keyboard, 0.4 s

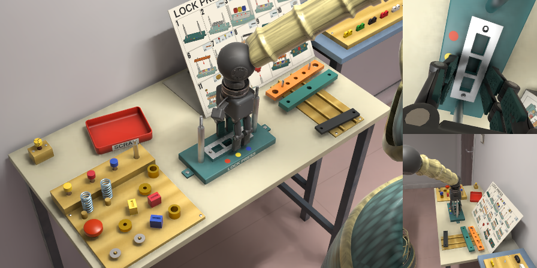R 80 1065 1055, 0 100 1, -61 -1 79, 48. Base. Camera 1117, 0 71 70, 100 0 0

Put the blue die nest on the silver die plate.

> a7 r22 s67 e7 x16
